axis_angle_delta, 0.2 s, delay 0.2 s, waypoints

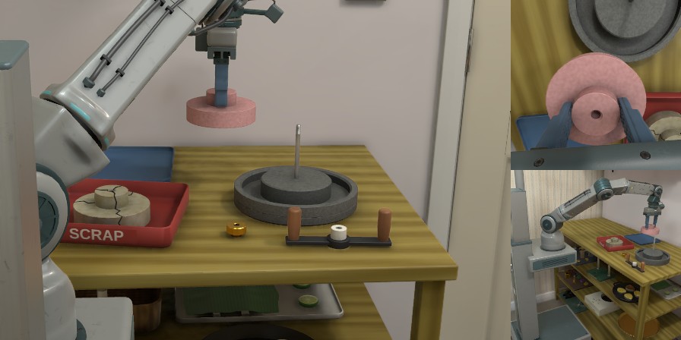R 635 -267 172, 0 1 -100, -100 8 0, 52. Base. Camera -789 -176 519, 94 -10 -32, -10 -99 2

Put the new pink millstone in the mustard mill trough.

position: -4.9 -7.6 3.8; rotation: -0.96 0.29 0.06 0.7; gripper: 4.1
base: 0.0 0.0 0.0
